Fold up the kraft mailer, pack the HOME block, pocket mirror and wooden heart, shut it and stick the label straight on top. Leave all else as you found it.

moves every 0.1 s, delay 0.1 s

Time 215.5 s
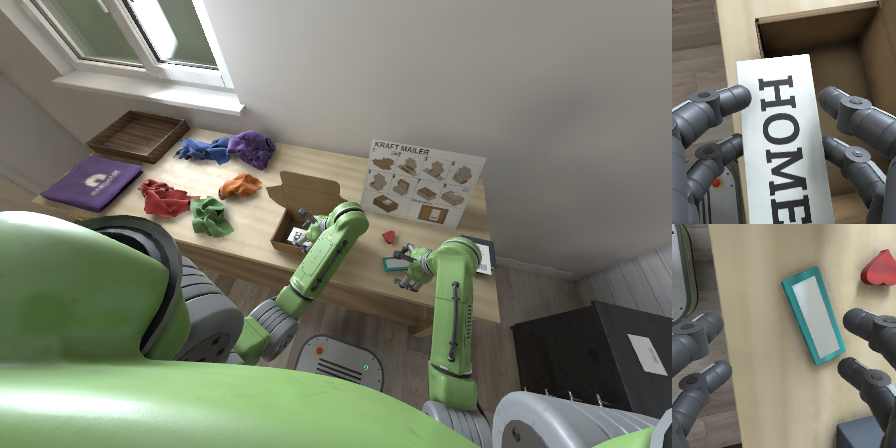C557 R554668314488595530529475592075t519454647i518546647m482546647r482454646e550628222 L474665342445579528545500589041t519529647i518471647m482468647r482532647e464637267 E517557

B494514508
B495513508
B495512507
B496511507
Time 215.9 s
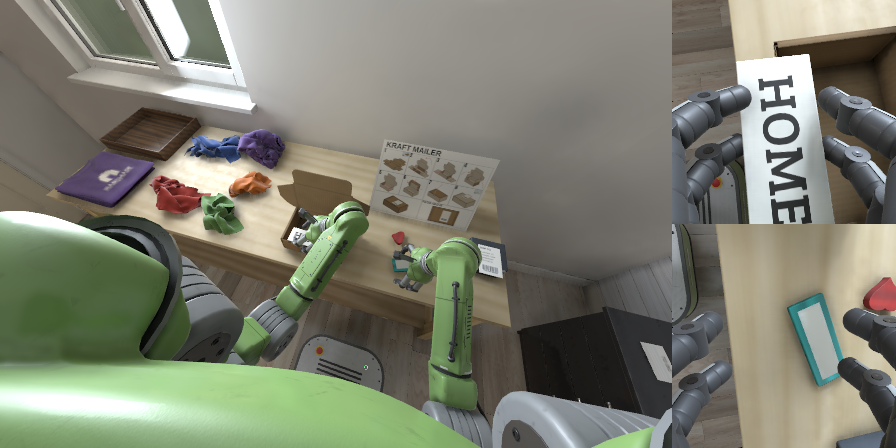C557 R554667314488595530529475592075t519454647i518546647m482546647r482454646e550628222 L473665342445579528545500589041t519529647i518471647m482468647r482532647e463637267 E517557

B496510506
B496509505
B496508505
B497507505
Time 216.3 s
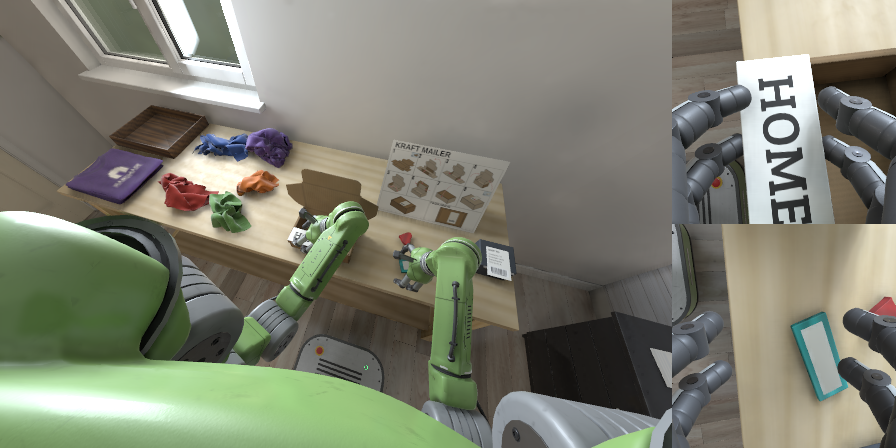C557 R554668314488595530529475592075t519454647i518546647m482546647r482454646e549628222 L473665342445579528545500589041t519529647i518471647m482468647r482532647e463637266 E517557

B498506504
B499505502
B499503502
B499502501
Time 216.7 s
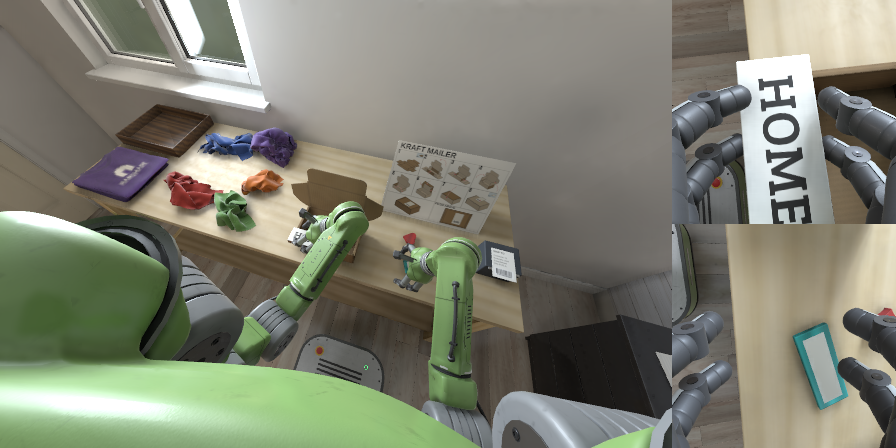C557 R554667314488595530529475592075t519454647i518546647m482546647r482454646e549628222 L474665342445579528545500589041t519529647i518471647m482468647r482532647e463638267 E517557

hold
hold
hold
hold
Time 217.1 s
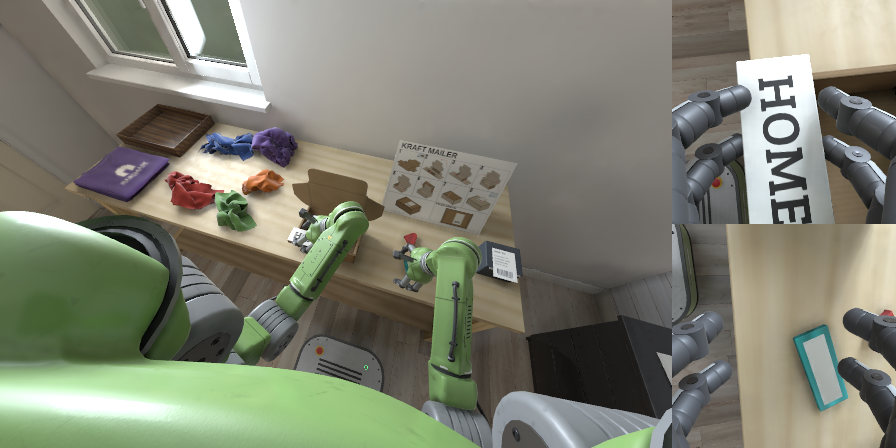C557 R554668314488595530529475592075t519454647i518546647m482546647r482454646e549628222 L473665342445579528545500589041t519529647i518471647m482468647r482532647e462637266 E517557

R506507508495500496500 L509502513500501500500
R513514518490500492500 L518505526500502500500
R518514524488498493500 L523507533500502500500
R520512523489496498500 L524508532500502499500
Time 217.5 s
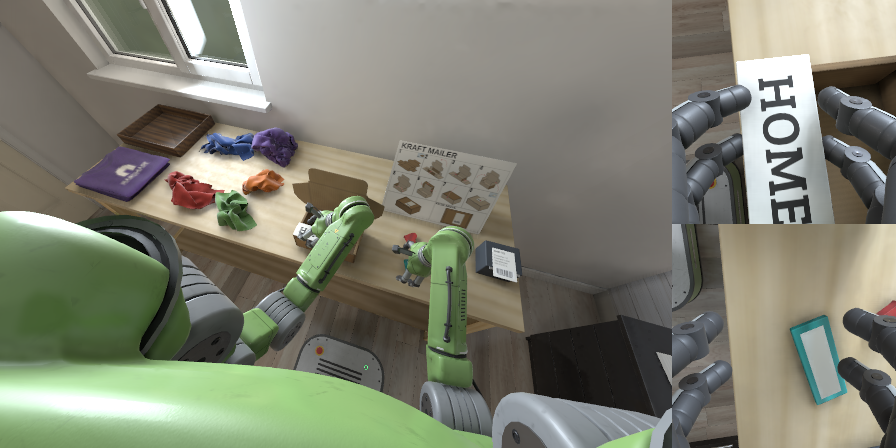C557 R558672319494598520527482594075t519454647i518546647m482546647r482454646e550628230 L479666349445579528546501589041t519529647i518471647m482468647r482532647e467637272 E517557

R522510520491493504500 L525513527
R524510516493490509500 L524519521
R527511512496488512500 L519526514
R528512510497487514500 L514531509
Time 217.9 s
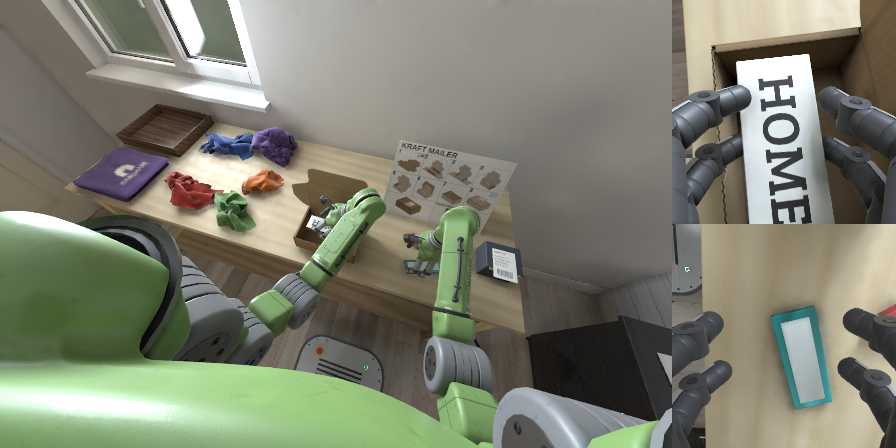C557 R567677326484599506516497599075t519454647i518546647m482546647r482454646e555626247 L488673360445579528547501588041t519529647i518471647m482468647r482532647e474635281 E517557

R528514507499487515500 L508533504
R526515506500488514500 L503534501
R516509503500493509500 L500533499
R505502500 L499531499
